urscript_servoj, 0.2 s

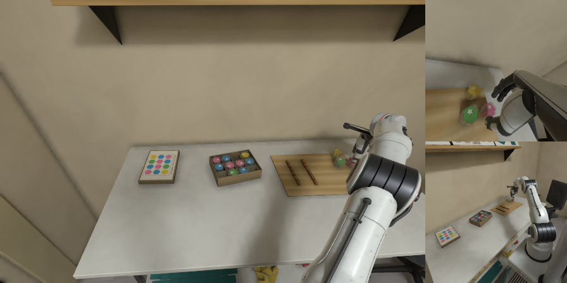R joints 44 52 51 -10 42 -13, 695 -584 87, 4 -5 -100, 73 -68 6, 53, tips 22 29 177, 34 104 179, 9 103 178, -14 58 93, -30 55 85. Torso joints 418. Base. Camera 29 150 700, 80 -4 -60, -5 -100 0
servoj([0.7707, 0.9108, 0.8862, -0.1740, 0.7391, -0.2260])
rq_move(156)
set_thumb([0.022, 0.029, 0.177])
set_index([0.034, 0.104, 0.179])
set_middle([0.009, 0.103, 0.178])
set_ring([-0.014, 0.058, 0.093])
set_little([-0.030, 0.055, 0.085])
set_torso([0.418])
set_base([0.000, 0.000, 0.0000])

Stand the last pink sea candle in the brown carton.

servoj([0.7696, 0.9220, 0.9190, -0.1604, 0.6895, -0.2117])
rq_move(177)
set_thumb([0.022, 0.035, 0.177])
set_index([0.034, 0.097, 0.179])
set_middle([0.009, 0.100, 0.179])
set_base([0.000, 0.000, -0.0001])
